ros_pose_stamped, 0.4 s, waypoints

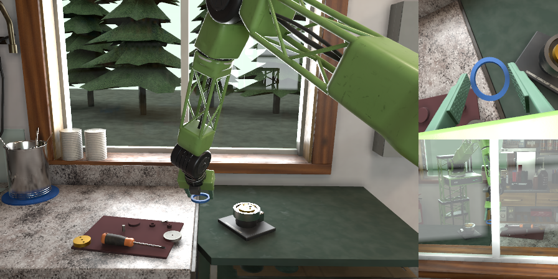R 1000 -132 115, 48 -47 -74, -70 -72 0, 65. Base. Camera 69 490 581, 79 -56 -24, -57 -82 1
pose: {position: {x: 1.0002, y: -0.1318, z: 0.1148}, orientation: {x: 0.865, y: -0.351, z: 0.333, w: 0.134}}
gripper: {position: 0.0652}
base: {forward: 0.0000, left: 0.0000, turn_left: 0.000}

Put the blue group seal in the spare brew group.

pose: {position: {x: 0.9280, y: -0.2295, z: 0.1390}, orientation: {x: 0.846, y: -0.396, z: 0.323, w: 0.151}}
gripper: {position: 0.0649}
base: {forward: 0.0001, left: 0.0001, turn_left: 0.000}
